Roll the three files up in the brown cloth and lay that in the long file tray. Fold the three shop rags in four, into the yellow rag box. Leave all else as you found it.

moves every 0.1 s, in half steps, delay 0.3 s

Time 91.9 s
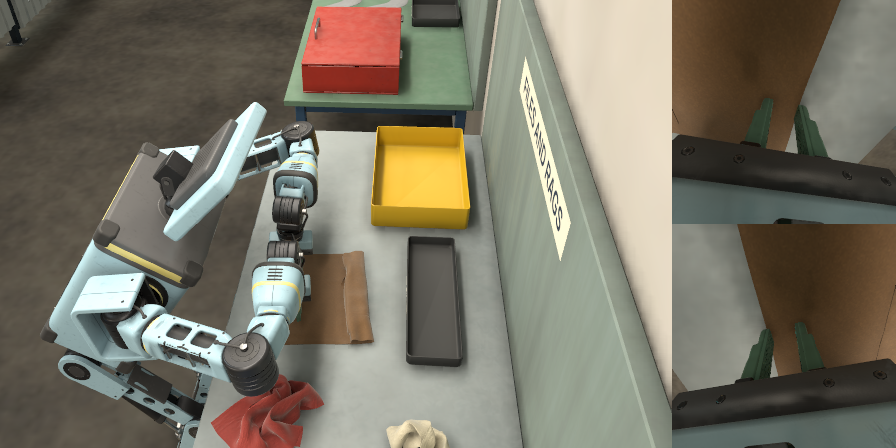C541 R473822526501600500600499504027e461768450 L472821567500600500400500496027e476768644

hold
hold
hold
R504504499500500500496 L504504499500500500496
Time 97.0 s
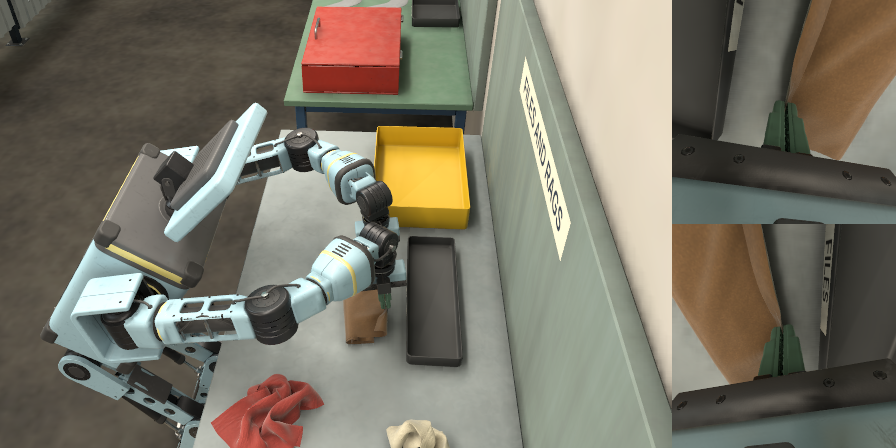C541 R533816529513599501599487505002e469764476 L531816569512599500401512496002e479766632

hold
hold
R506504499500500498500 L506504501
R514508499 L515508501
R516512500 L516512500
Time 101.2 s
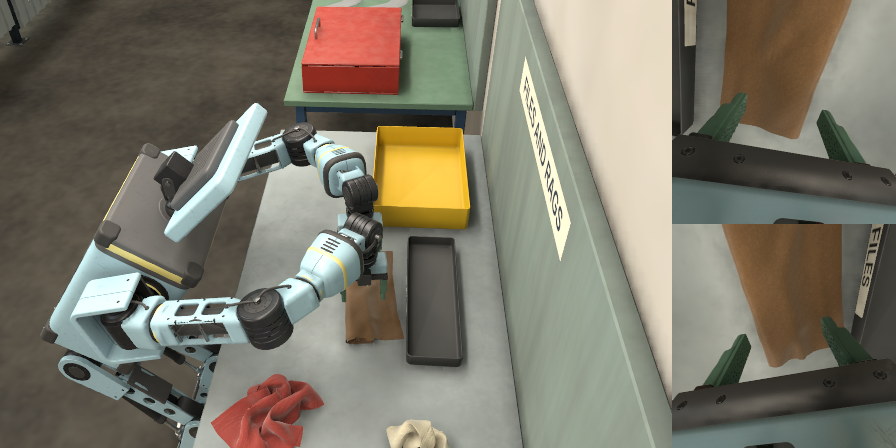C541 R518807528501600500600499505085e467759471 L516807566500600500400500496084e478763633

R494536501 L496534499
R498532500 L498530500
R500528498 L498526500
R500524498 L498524500e500506502
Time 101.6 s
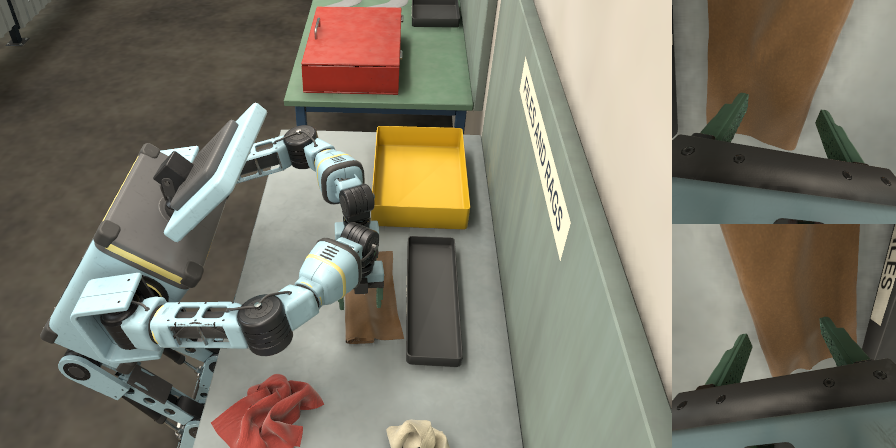C541 R516815528501600500600499505082e467762469 L514815566500600501400500496081e479767634

R500514500
L500502500
L500500500
hold
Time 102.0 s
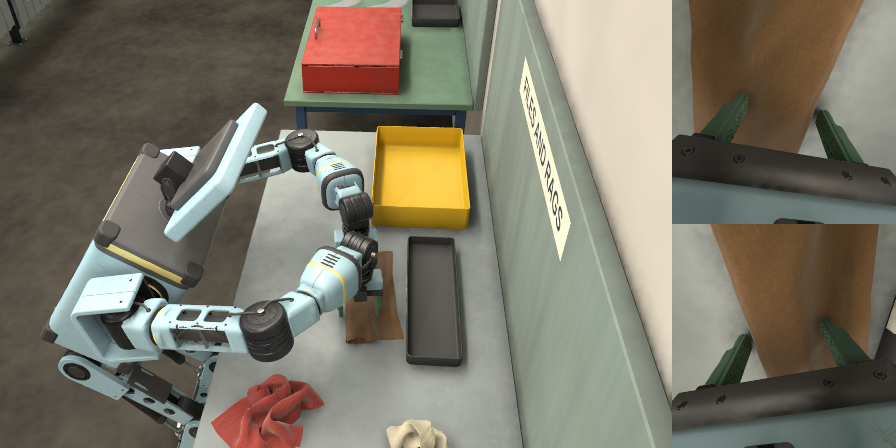C541 R516821528501600500600499505082e467765468 L514821566500600500400500496081e479768635

R500500500500500500495 L500500500500500500495
R498500500
R496500501500500500495 L498500500500500500495
R496500499 L496500499
R498500498500500500495 L498500498500500500495
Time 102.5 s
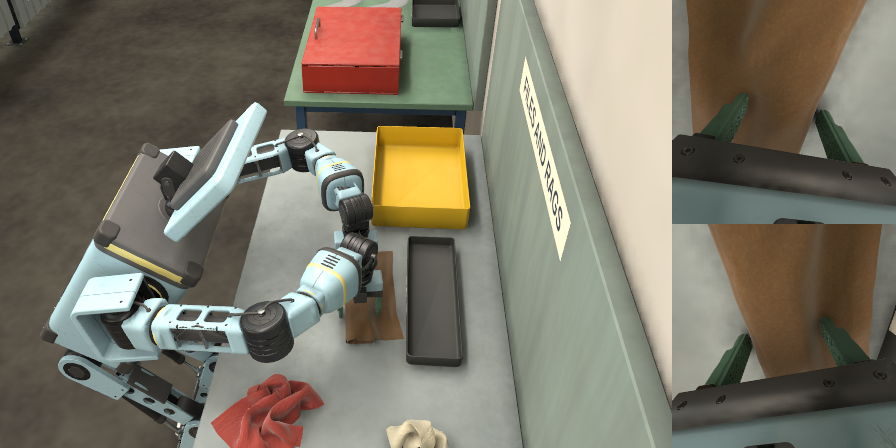C541 R516821528501600500600499505076e467765468 L514821566500600500400500496076e479768635

R498500498 L498500500
R496500501500500500495 L498500500500500500495
R496500501
R498500500500500500495 L498500500500500500495
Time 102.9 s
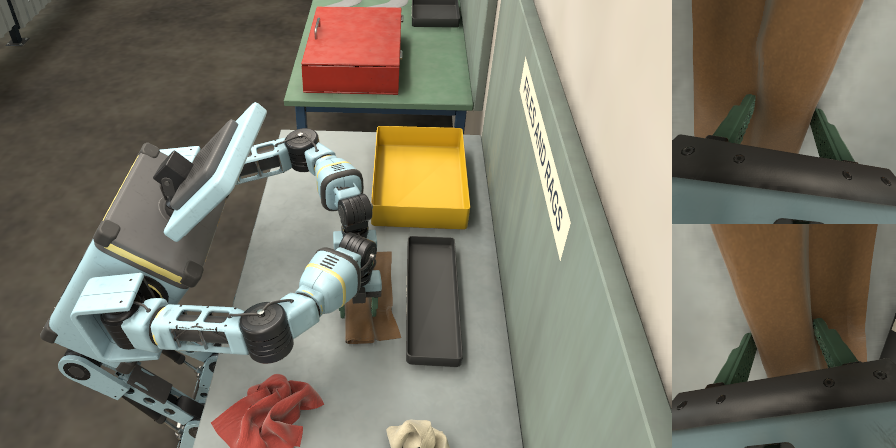C541 R515821528501600500600499505068e467765467 L513821566500600500400500496066e479768635

hold
R500500500500500500495 L500500500500498500495
hold
R500500500500500500495 L500500500500500500495
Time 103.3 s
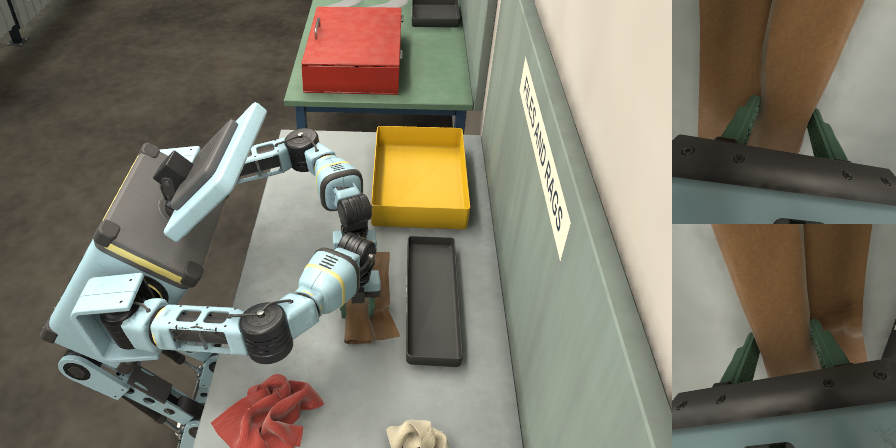C541 R514821528501600500600499505058e467765467 L513821566500600500400500496056e479768635

hold
L500500500500500500495
hold
R500502500500500500495 L500500500500500500496
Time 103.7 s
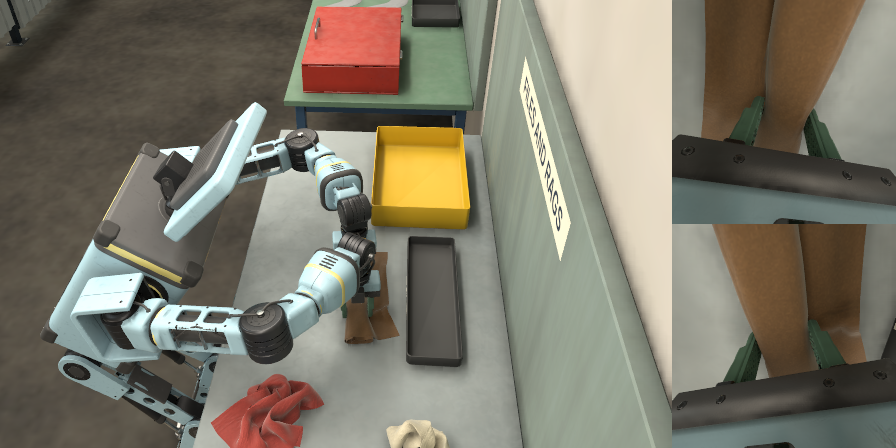C541 R514821528501600500600499505053e467765467 L513821566500600500400500496046e479768635

hold
hold
R500504500500500500495
L502500500500500500495
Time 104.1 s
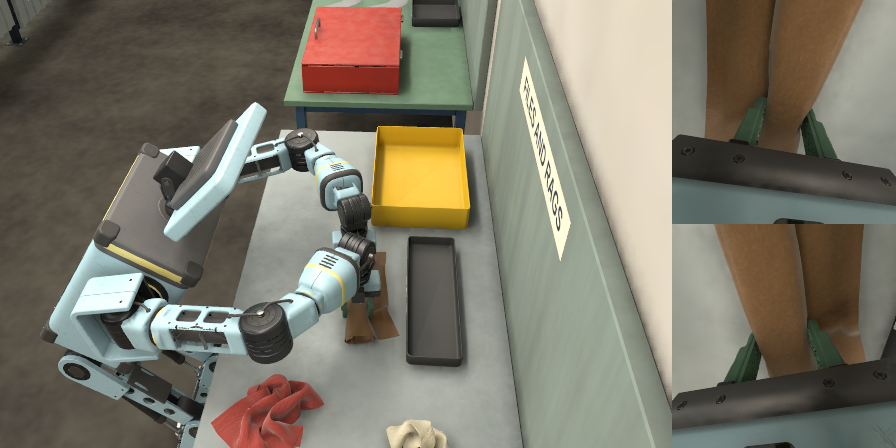C541 R514821528501600500600499504050e467765467 L513821566500600500400500496040e479768635

R500504500500498500495
hold
R500506500500500500505
L500502500500500500495
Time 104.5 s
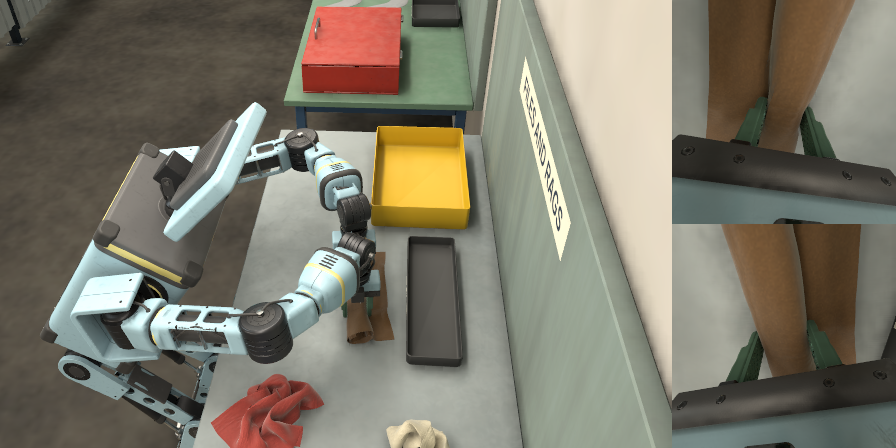C541 R514821528500600500600500504049e467765467 L513821566501600500400501496038e479768635

hold
R502506500500498498505 L502502500500500500495
hold
R502508500500498500505
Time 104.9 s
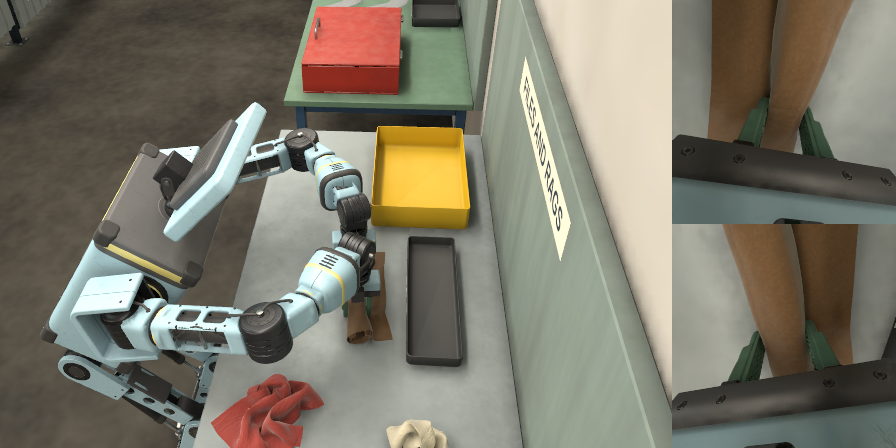C541 R514820528500600500600500504046e467765467 L513821566501600500400501496035e479768635

hold
R500508500500500500505 L502504500500498500495
hold
R500506500500500500505
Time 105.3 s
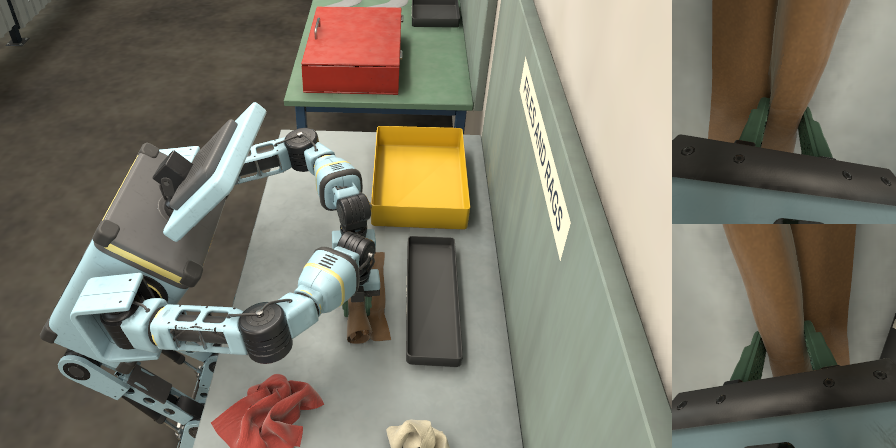C541 R514820528500600500600500505043e467765467 L513820566500600500400500496033e479768635

hold
R502506500500498500505 L502502500500500500495
hold
hold
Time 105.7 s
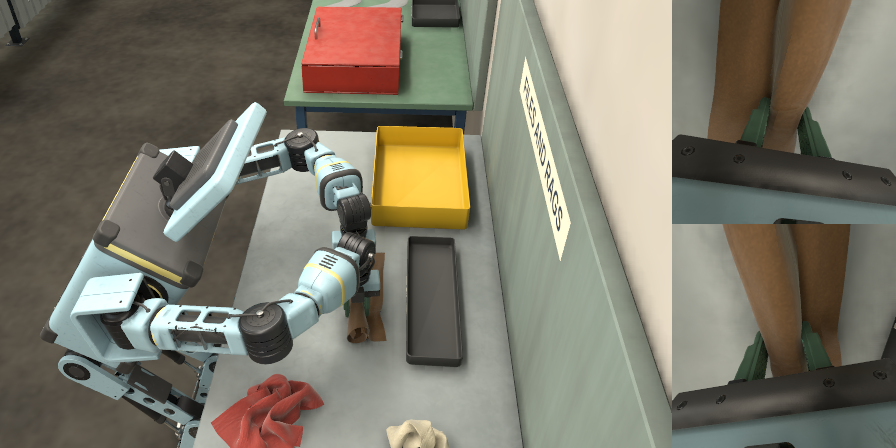C541 R514821528500600500600500504037e467765467 L513821566500600500400500496032e479768635

hold
R500500500498504498505 L502498502498504500500
R500492498498510498500 L502492502498508500500
R500488498500510500505 L502486502500510500505
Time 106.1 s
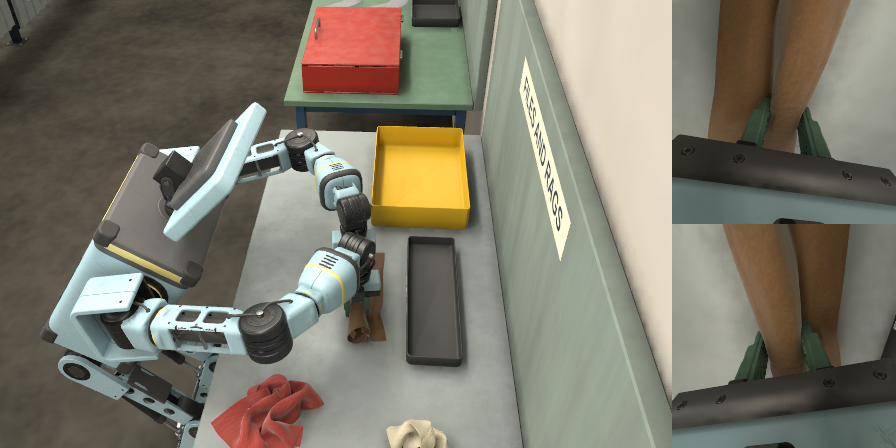C541 R514820528500600501600500505036e467765467 L513820566500600501400500496032e479768635

R500484500500510500505 L500484500500510500500
R500480500500512500505 L500482498500512500505
R498478500500512500505 L500480500500512500500
R498476500500508500505e496484501 L500480500500508500505
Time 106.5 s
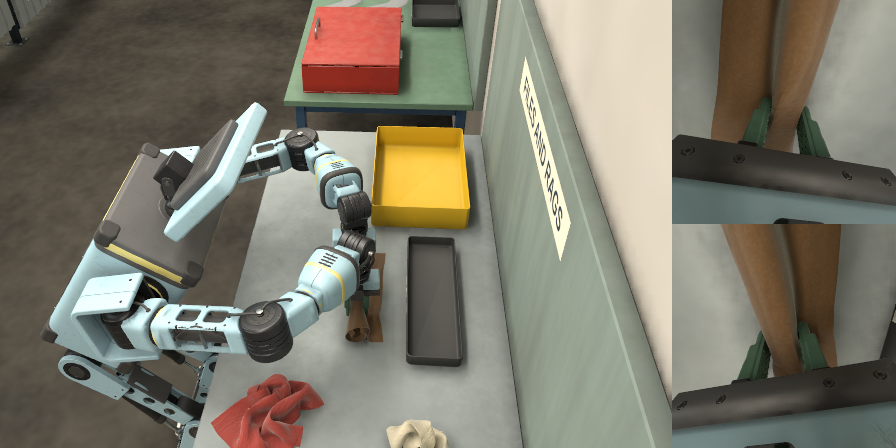C541 R514819528500600500600500498029e467763467 L513818566500600500400500503027e479768635

R498476500e497482503 L502478500
R498474500500502498505e496486499 L504476499
R498472498e495486497 L506474499
R496472499500500500500e496486499 L508472498
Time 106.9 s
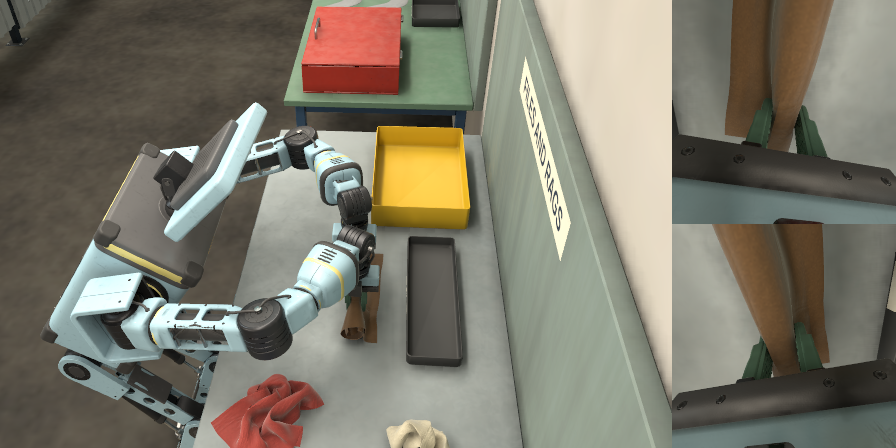C541 R513814528500600500600500492025e466761468 L513814566501600500400501508025e478766635

R496472501e497484503 L510472498500502500505
R496484501 L506484499
R498494500 L502494502
hold
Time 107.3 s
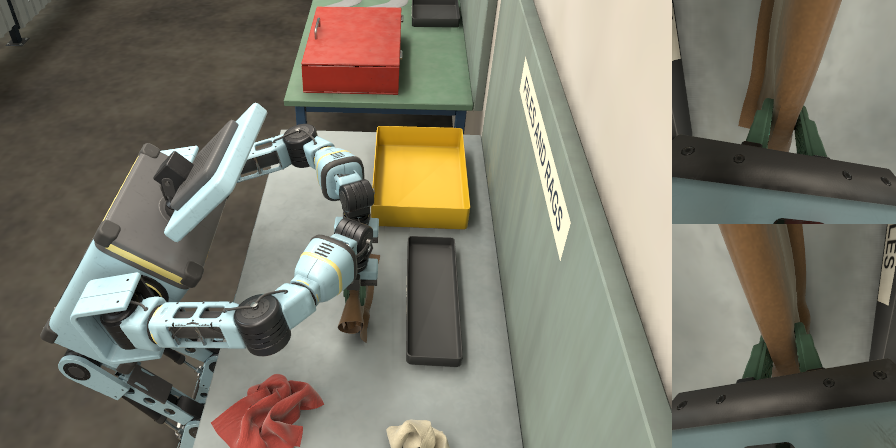C541 R513808528500600500600499491025e465757467 L515808566500600500400500509025e478763633

L500498500
hold
hold
hold
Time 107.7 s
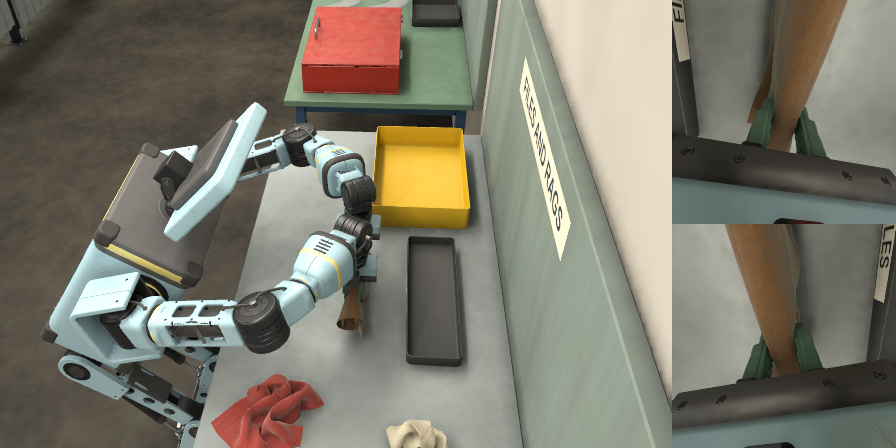C541 R513807528500600500600500492025e465757467 L516807566500600500400500509025e478763633

hold
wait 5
B502500500
B504500500
B506500500
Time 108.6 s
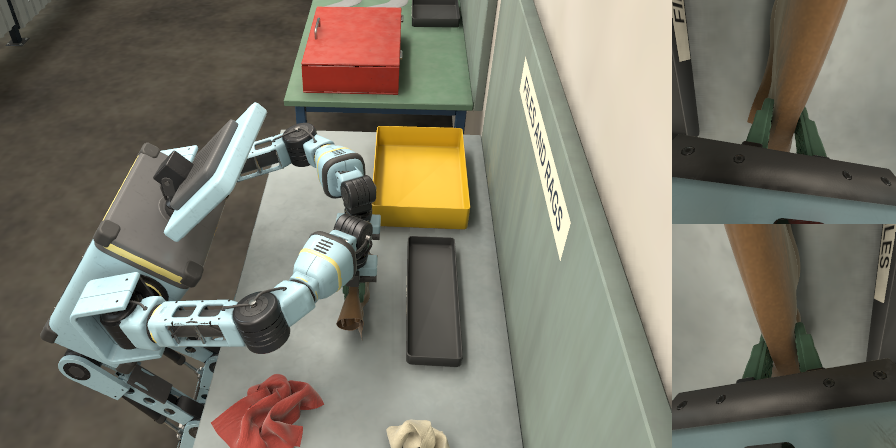C541 R513807528500600500600500492025e465757467 L515807566500600500400500509025e478763633

B507500500
B508500500
B508501499
B509501499
